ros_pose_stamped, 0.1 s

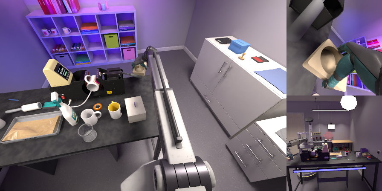R 901 -108 111, 28 -18 -94, 45 89 -3, 93, tips 15 -14 119, 22 109 117, 4 107 121, -13 105 119, -28 100 100. Base. Camera 30 146 757, 63 -21 -75, -32 -95 0
pose: {position: {x: 0.9009, y: -0.1079, z: 0.1111}, orientation: {x: 0.225, y: 0.959, z: -0.055, w: 0.161}}
gripper: {position: 0.0931}
thumb: {thumb_x: 0.0150, thumb_y: -0.0144, thumb_z: 0.1192}
index: {index_x: 0.0215, index_y: 0.1089, index_z: 0.1168}
middle: {middle_x: 0.0039, middle_y: 0.1070, middle_z: 0.1214}
ring: {ring_x: -0.0125, ring_y: 0.1053, ring_z: 0.1193}
little: {little_x: -0.0281, little_y: 0.0996, little_z: 0.0995}
base: {forward: 0.0000, left: 0.0000, turn_left: 0.000}

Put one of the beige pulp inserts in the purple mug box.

pose: {position: {x: 0.9066, y: -0.0858, z: 0.1703}, orientation: {x: 0.323, y: 0.925, z: -0.057, w: 0.190}}
gripper: {position: 0.0924}
thumb: {thumb_x: 0.0139, thumb_y: -0.0094, thumb_z: 0.1201}
index: {index_x: 0.0211, index_y: 0.1015, index_z: 0.1199}
ring: {ring_x: -0.0125, ring_y: 0.1042, ring_z: 0.1197}
little: {little_x: -0.0281, little_y: 0.0997, little_z: 0.0997}
base: {forward: 0.0000, left: -0.0001, turn_left: 0.000}
